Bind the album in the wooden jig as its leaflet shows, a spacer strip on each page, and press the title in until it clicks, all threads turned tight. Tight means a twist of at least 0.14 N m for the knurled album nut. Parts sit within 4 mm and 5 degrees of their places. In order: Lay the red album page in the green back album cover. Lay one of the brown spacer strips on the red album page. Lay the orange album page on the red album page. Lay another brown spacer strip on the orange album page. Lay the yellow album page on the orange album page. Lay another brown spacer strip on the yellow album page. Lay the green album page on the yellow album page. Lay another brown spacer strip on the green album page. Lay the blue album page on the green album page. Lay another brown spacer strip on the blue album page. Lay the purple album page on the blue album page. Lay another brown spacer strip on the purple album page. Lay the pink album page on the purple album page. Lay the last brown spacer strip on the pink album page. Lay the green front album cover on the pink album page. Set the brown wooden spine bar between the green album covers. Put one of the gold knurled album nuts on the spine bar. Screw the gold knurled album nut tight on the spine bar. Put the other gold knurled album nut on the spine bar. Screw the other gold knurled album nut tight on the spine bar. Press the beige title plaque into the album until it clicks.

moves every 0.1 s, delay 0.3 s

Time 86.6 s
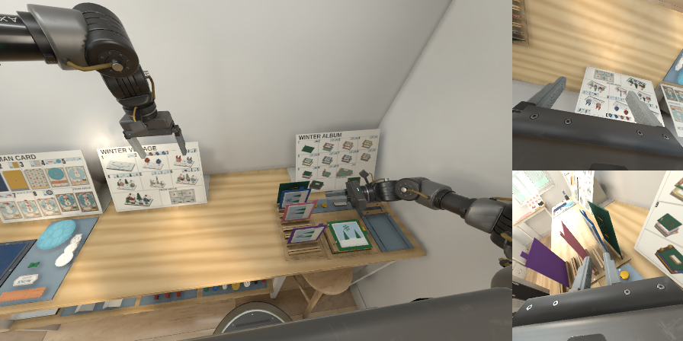C546 R570647356405531506511514598022e638586293 L429587351500600500401500487110e396506300

R489498505505491505500
R495500502502496503500
R498499501501498501500
R499500500
hold
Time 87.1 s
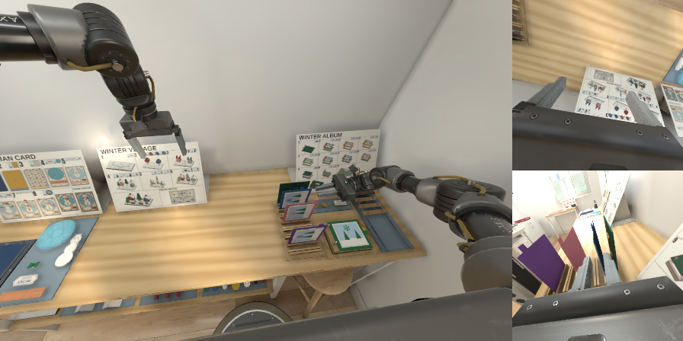C546 R564646360402518489489501599022e624587309 L430587351500600500401500487110e396506300

R499501500500500500500
hold
R500500499
R495501498
R484502498
